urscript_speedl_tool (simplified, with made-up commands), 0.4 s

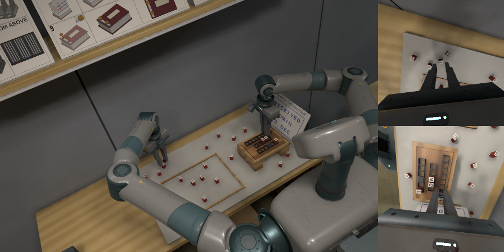R 172 1042 994, 0 100 1, -47 -1 88, 15. L -309 1081 918, 0 100 0, 63 0 78, 27. Base. Camera 1968, -12 69 72, 99 17 0

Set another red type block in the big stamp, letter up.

right: speedl(in_tool([0.000, 0.000, 0.000, 0.00, 0.00, 0.00]), a=5)
right: rq_move(238)
left: speedl(in_tool([0.007, 0.001, 0.063, 0.00, 0.00, -0.07]), a=5)
left: rq_move(201)
set_base([0.000, 0.000, 0.000])
